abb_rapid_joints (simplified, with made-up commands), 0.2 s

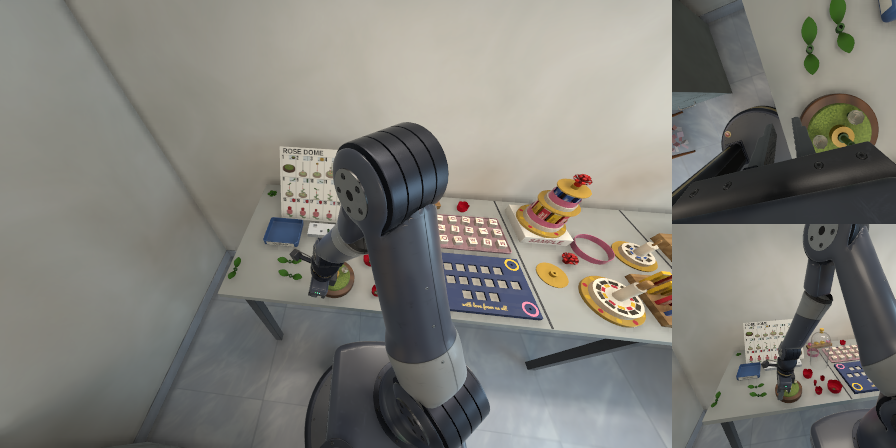R joints -39 38 114 28 22 -76, 318 256 87, 0 22 -98, 100 -2 -1, 25. Torso joints 538. Base. Head 6 50. Camera 17 162 779, 63 6 -77, 10 -100 0
MoveAbsJ [-38.5,38.3,114.2,27.9,21.8,-76.0], v10, fine, tool0;
g_MoveTo 25.0;
Set_torso [537.9];
Set_base [0.0,0.0,0.0];
Set_head [5.7,50.3];

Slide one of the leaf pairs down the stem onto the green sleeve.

MoveAbsJ [-43.6,43.9,103.9,13.5,26.5,-53.4], v300, fine, tool0;
Set_base [-0.1,0.0,0.0];
